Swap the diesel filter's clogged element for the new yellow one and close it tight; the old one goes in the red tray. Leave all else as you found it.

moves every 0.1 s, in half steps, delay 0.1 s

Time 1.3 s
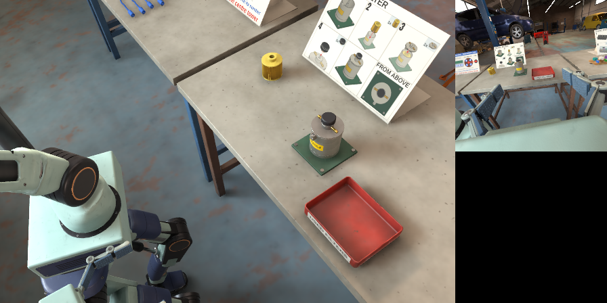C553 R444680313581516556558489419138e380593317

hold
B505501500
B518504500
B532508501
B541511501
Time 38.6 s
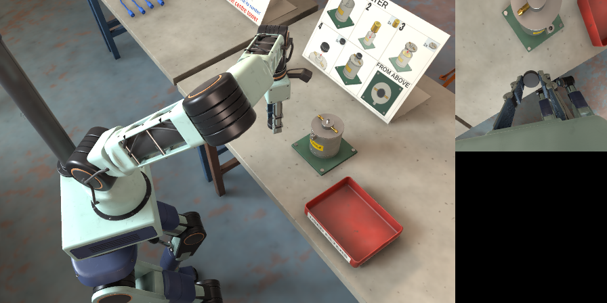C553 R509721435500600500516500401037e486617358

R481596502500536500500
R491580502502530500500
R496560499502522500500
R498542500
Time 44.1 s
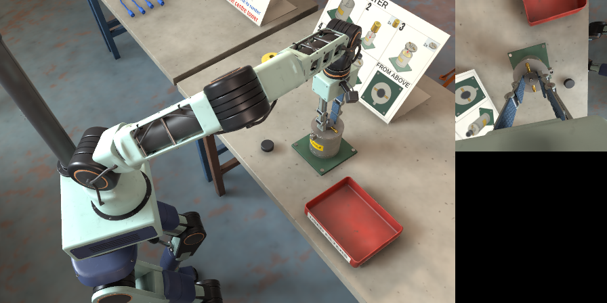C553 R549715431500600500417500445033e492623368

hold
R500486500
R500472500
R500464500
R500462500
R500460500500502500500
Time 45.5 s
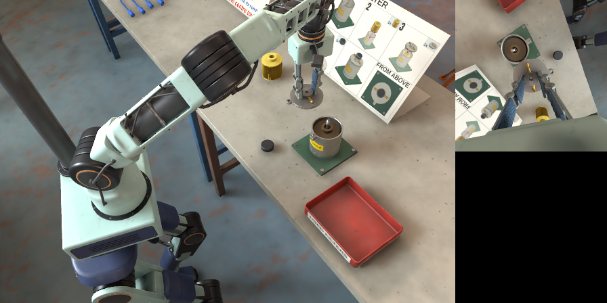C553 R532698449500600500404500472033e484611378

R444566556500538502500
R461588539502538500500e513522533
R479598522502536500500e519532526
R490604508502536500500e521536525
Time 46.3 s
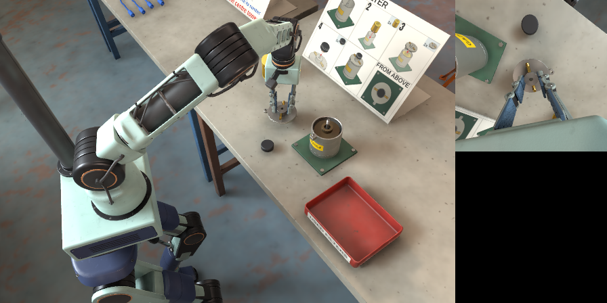C553 R519733462499600499403500524033e488620393

R498526500
R500512500
hold
hold
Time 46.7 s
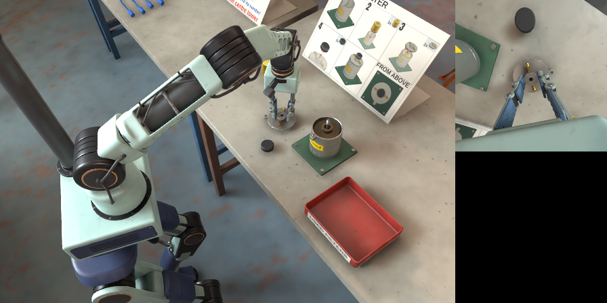C553 R519739462500600500404500529033e489623395

R500500500500500500519
R500498500
hold
hold
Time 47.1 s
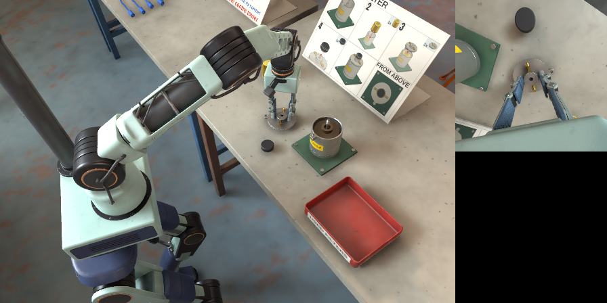C553 R519739463500600500404500529044e489623395

hold
hold
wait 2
R500480500
R500458498502502498500
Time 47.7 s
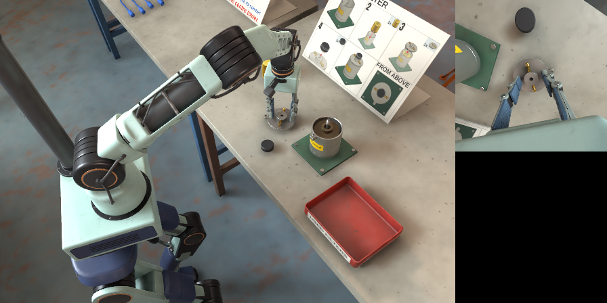C553 R519738463500600500404500529052e489622394

R502436498508510491500
R502422498513520486490
R507410493516524483500
R515410485518524483500
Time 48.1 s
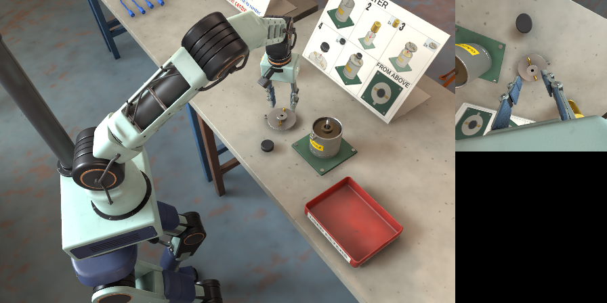C553 R520724462508599506408505538050e483613390

R528414471520526484500e442434445
R539426459522526484500e445446442
R550446447522524484500e450456445
R556462438523524486500
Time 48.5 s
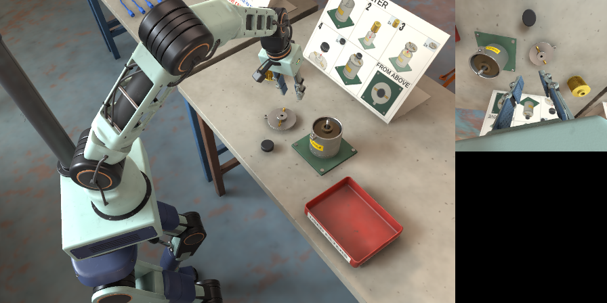C553 R527706455524595519418509556042e470598379

R561478431523524486500
R564492429525524487500
R563502433525522487500
R558508436523520488500
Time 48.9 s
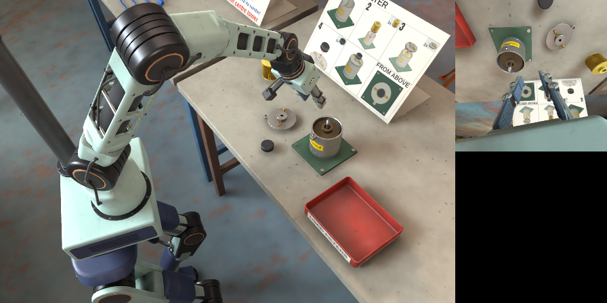C553 R540702440538588530430505571042e462592369

R542514454518516492500
R524520472513510495500
R508514489507504497500
hold
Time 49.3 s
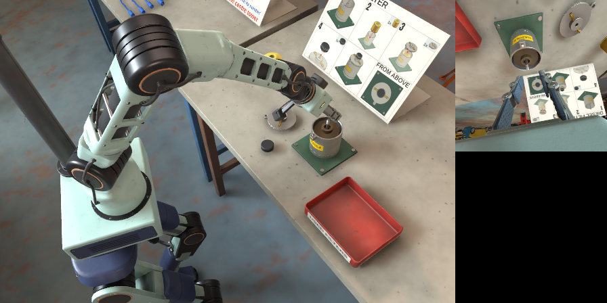C553 R548706431546581537438500578042e463593363

hold
hold
R502518500
R502536498
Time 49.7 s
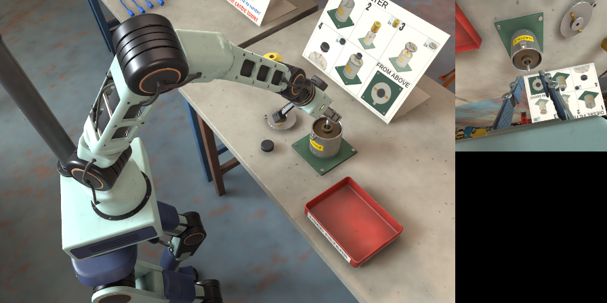C553 R548706431546581536438500578042e463593363

R500546498
R498544498
R498536500
R500528500
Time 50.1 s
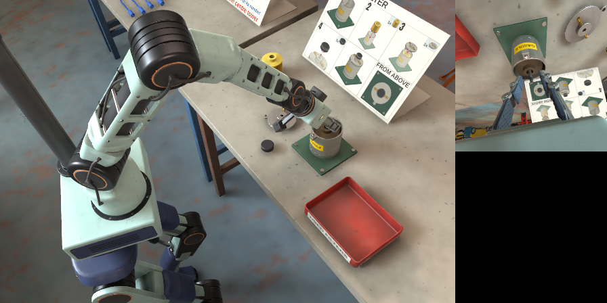C553 R548716431546581537438500578042e467595368

R500516498
hold
hold
R500498500500500500460
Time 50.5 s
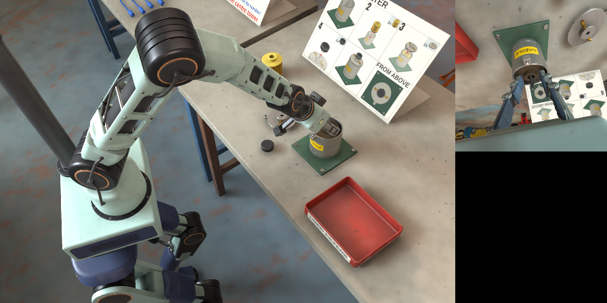C553 R548718430546581537438500578042e468596371

R500500500500500500460
R500500500500500500460
R500500502500500500466
hold
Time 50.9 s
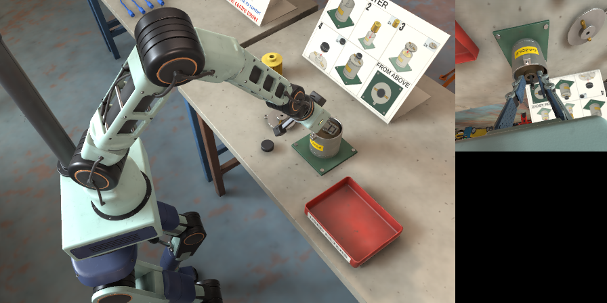C553 R548718430546581536438500578031e468596371

hold
hold
hold
R500480500
R500458500
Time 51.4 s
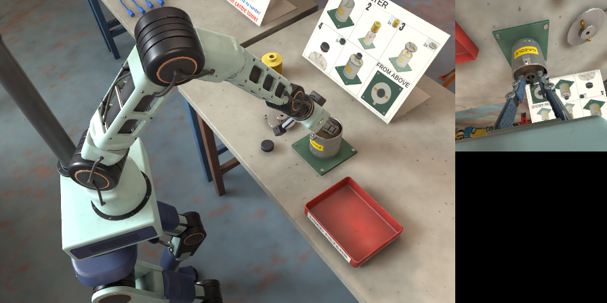C553 R548717431546581536438500579031e468596370

R500436500
R500422500
R502412500
R502412500e465486460
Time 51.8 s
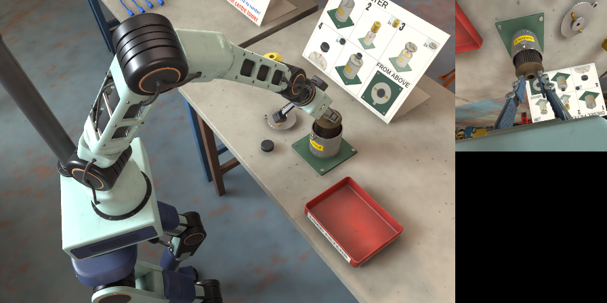C553 R548703431546581536438500579031e463593364

R503418496500504498500e465484472
R504422489500510498500e461482484
R507442465500514500500e459482491
R511468437502520500500e460484494
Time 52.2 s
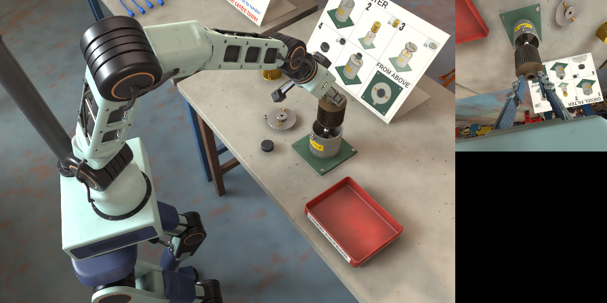C553 R548685427548581532444501583031e452588357

R516494415502524500500e467486493
R516512401500528500500e474488499
R515526397500530500500
R515532397498530500500
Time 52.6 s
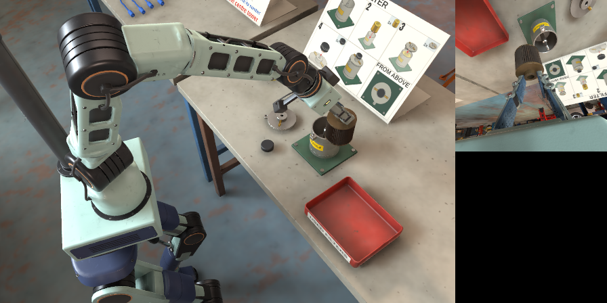C553 R551686409553581525458500591031e447586356

R514534401498528500500
R514536403498528500500
R514540403500528500500
R513546407500530500500
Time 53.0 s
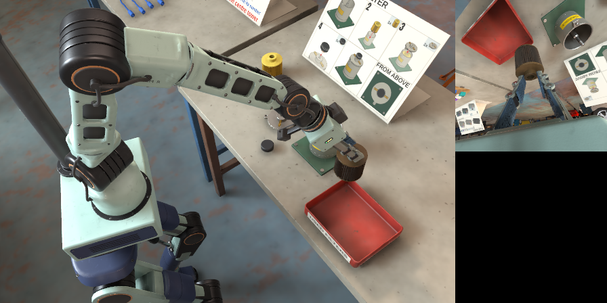C553 R555695385558581512481499598031e447586358

R511558417498528500500
R508564432498526502500
R505556458498522502500
R502540480498514500500
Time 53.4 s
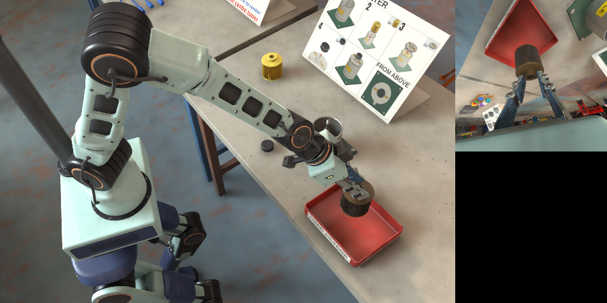C553 R557707371558581501498499600031e453587363

R501520496498508500500
hold
hold
hold
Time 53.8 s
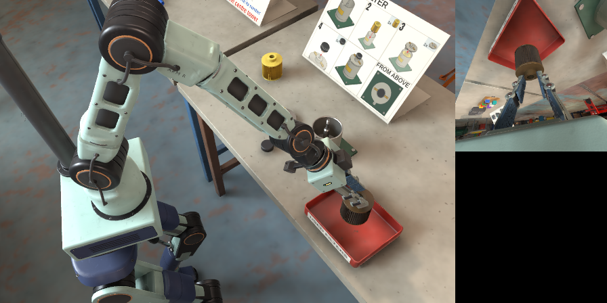C553 R557710370558581498503500600031e457589372

R500520500
R498542500
R500552500
R500548500
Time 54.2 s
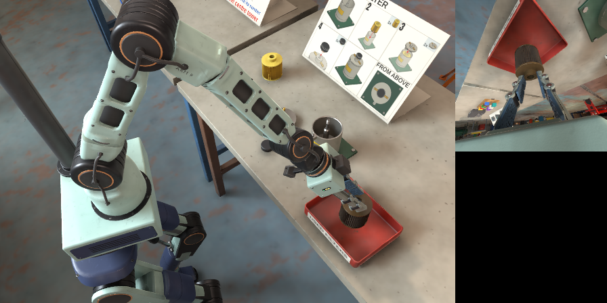C553 R557718370559581498503500600031e462592377

R498540500
R498528500
hold
R500502500
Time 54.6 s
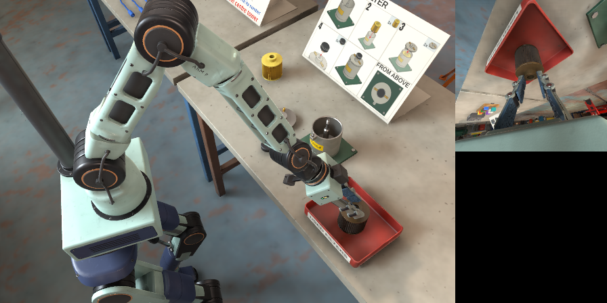C553 R557724369559581498503500600031e467595382

hold
Re502502511
hold
hold
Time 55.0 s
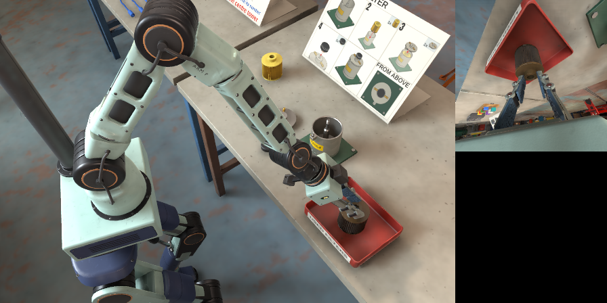C553 R557724369559581498503500600031e467595382

R500500500500500500521
R500498500
hold
hold
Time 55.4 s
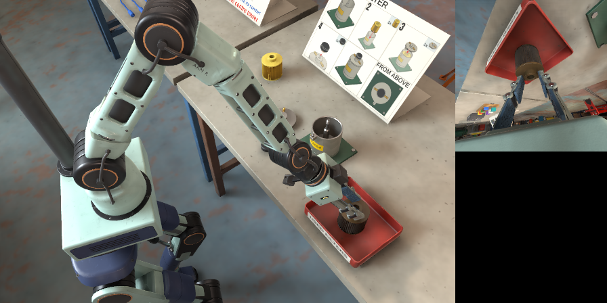C553 R557724369559581498503500600050e467595383

hold
hold
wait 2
R500482500500500500504
R497464505500498500500
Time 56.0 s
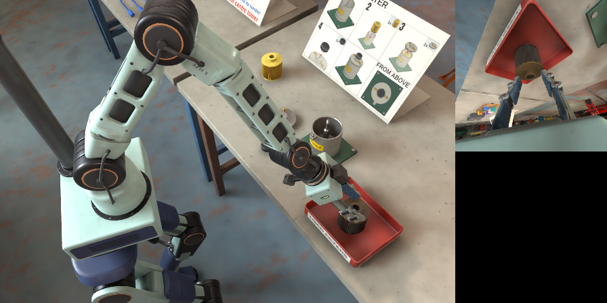C553 R557723369559581498503500600052e467595383

R485460523500494500500
R470468547500488500500
R456480573500484500500
R445488587500480500500
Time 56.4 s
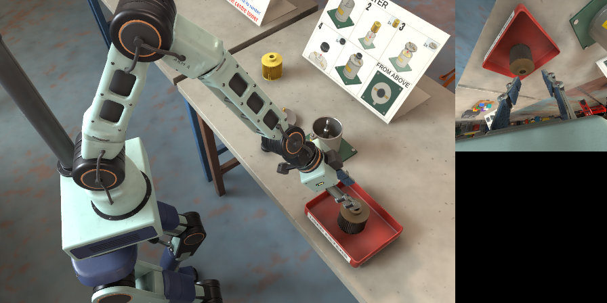C553 R552715377559581502497500600056e459590380

R442496592500480500500
R442500592500480500500
R442502594500480500500
R440502594500480500500
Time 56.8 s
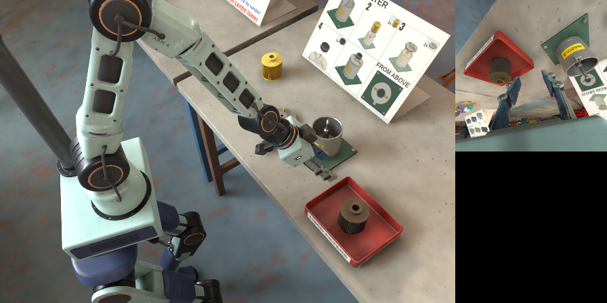C553 R538715399558580512480500598056e448586390

R440502594500480500500
R442502594500480500500
R446502595500480502500
R449502598502480502500
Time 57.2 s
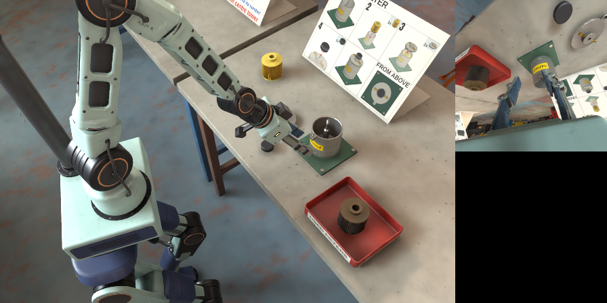C553 R527715418556580519468501595056e442585396

R455502601502480500500
R460502602500480500500
R466502605500478500500
R474502605502480500500
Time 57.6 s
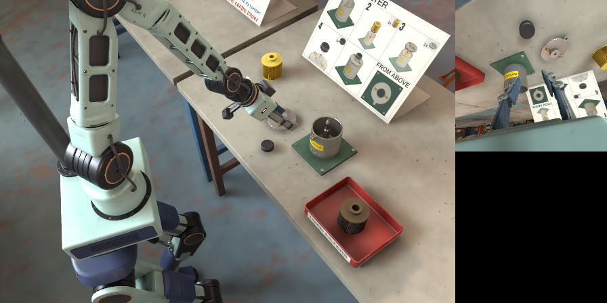C553 R518715440553581527454501589056e436585403

R482502607502480500500
R487502610500480500500
R491502611500480500500
R493502611502478500500
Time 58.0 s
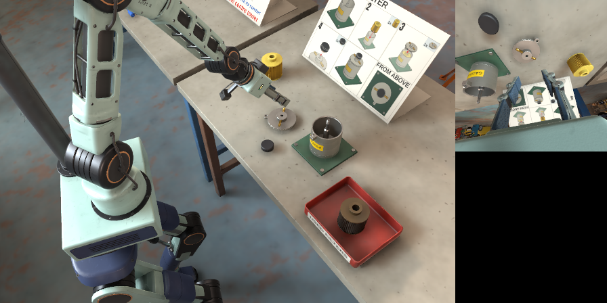C553 R514716467547581535440501580056e437590412

R494502609502478498500
R494500609502480498500
R493500613502480500500
R496500607502480500500
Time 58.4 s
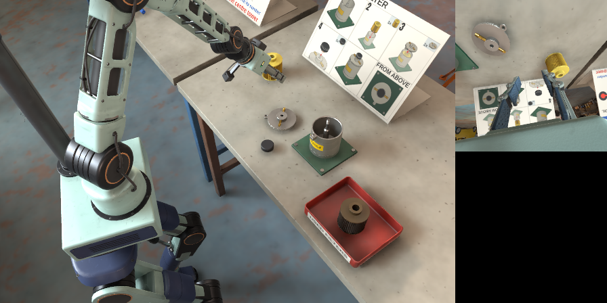C553 R513716488543580542430501571056e441593417

R496502605502480500500
R493502601502480500500
R496500577502484498500e538530512
R500498549502490498500e527522506
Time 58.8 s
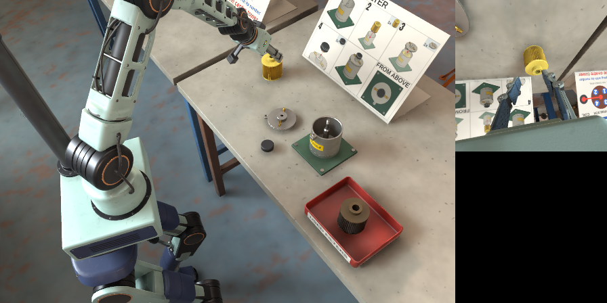C553 R512716512536580548419500559056e452602422

R499498524
hold
R500500500
hold
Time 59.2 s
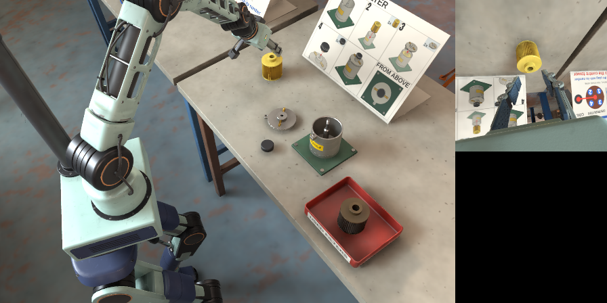C553 R512716515535580549418500558056e454604423

R502502502
R503510507
R507520514
R509528514
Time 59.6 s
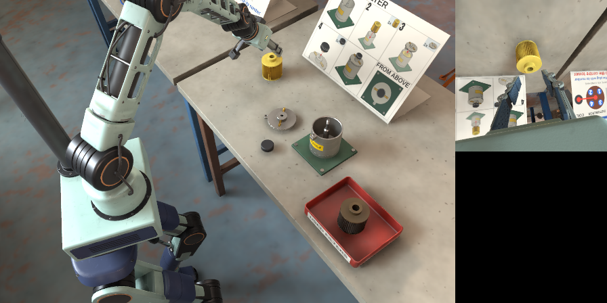C553 R513718517535580549418500558056e455606425

R506532509
R503528505
R500522502
R500510500
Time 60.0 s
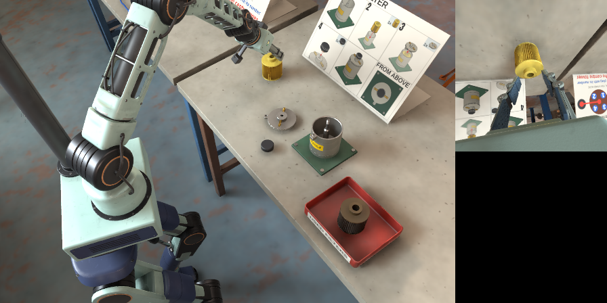C553 R514724518535580549418500558056e456609428

hold
R500500500
R500502500500498500460
R500500500500498500460
R500500500500500500460
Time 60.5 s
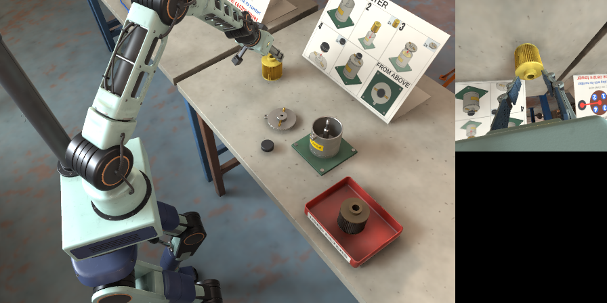C553 R514725518534580549418500557049e456610428

R500500500500500500460
R500500500500500500469
hold
hold
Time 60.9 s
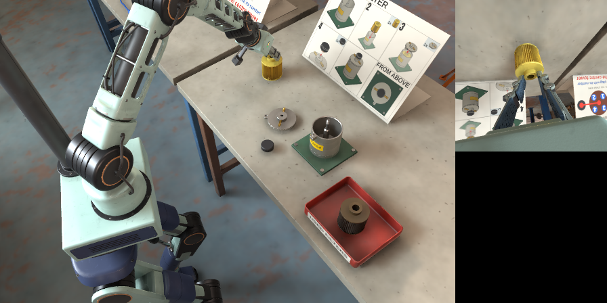C553 R514724518534580549418500557030e456610428

hold
R501484496500502500500
R504464491500504500500
R513448468500508500500
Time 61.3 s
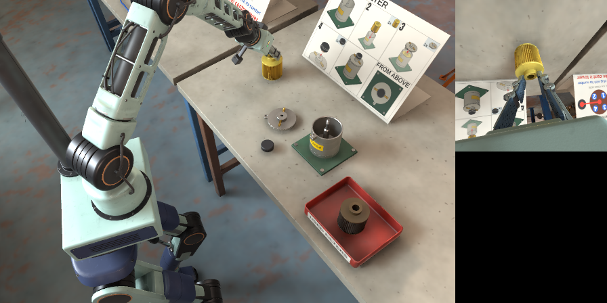C553 R514722517535580549419500558030e455609428

R524444442500512500500
R532446423500514500500
R534450415500516500500
R534454413500516502500
